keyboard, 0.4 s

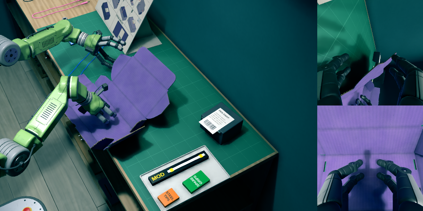R -201 1206 1072, 42 86 29, 58 0 -82, 32, tips 19 -24 146, 18 24 146, -18 24 147, -18 -23 147. L -170 1132 1339, 91 30 -28, 29 -95 -9, 101, tips 18 58 147, 18 -58 147, -18 -58 147, -18 58 147. Base. Camera 2033, 0 73 68, 100 0 0

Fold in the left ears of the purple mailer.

R> ring 0 -1 0 L> z26 thumb 0 38 -16 index 0 -40 -16 middle 0 -40 -16 ring 0 40 -16
